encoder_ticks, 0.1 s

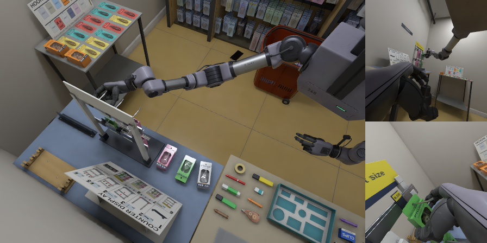R joints 43 41 59 22 -33 86, 702 -682 289, 92 22 -32, 23 -97 1, 56, tips 15 10 124, 24 80 125, 5 80 125, -12 43 56, -28 40 51. L joints -60 14 138 100 -60 -56, 80 38 53, -16 -87 -47, -76 41 -50, 63, tips 15 -8 124, 24 -86 126, 5 -86 125, -11 -40 66, -27 -38 59. Torso joints 428. Base. Camera 836 -78 1072, -35 -33 -88, -69 73 -1
2538,2511,2721,2293,1675,3030,56,15,10,124,24,80,125,5,80,125,-12,43,56,-28,40,51,1363,2203,3620,3182,1362,1416,63,15,-8,124,24,-86,126,5,-86,125,-11,-40,66,-27,-38,59,428,0,0,2048

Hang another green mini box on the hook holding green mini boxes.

2538,2511,2721,2293,1675,3030,66,15,5,124,24,85,125,5,86,125,-12,42,61,-27,38,55,1363,2203,3620,3182,1361,1416,63,15,-8,124,24,-85,126,5,-86,125,-12,-40,66,-27,-38,59,428,0,0,2048
